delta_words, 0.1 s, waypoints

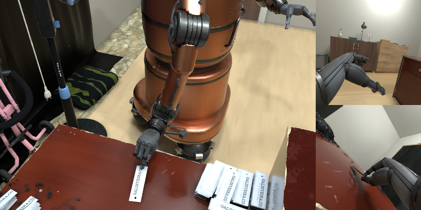R -45 741 571, -28 69 -66, -32 -72 -62, 0, tips 13 33 105, 14 44 105, 5 37 58, -8 35 52. L 543 530 1079, 1 39 -92, -94 32 12, 81, tips 13 10 103, 18 -89 104, 3 -89 105, -11 -90 102. Camera 767, 0 66 75, 100 0 0

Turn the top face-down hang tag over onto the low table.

R down 4 near 2 tipaway 3 tipright 2 open 1t501505499i500498499m500500500r500500500 L right 0
